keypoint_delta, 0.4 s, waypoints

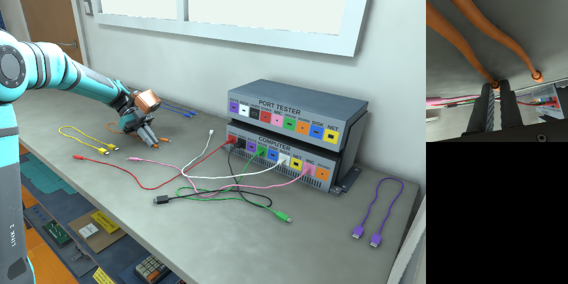R -200 450 856, 63 58 -51, 62 1 78, 9. Base. Camera 465, 1 46 89, 100 -1 0

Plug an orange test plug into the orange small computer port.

R500481501506500507494500492 B500500500
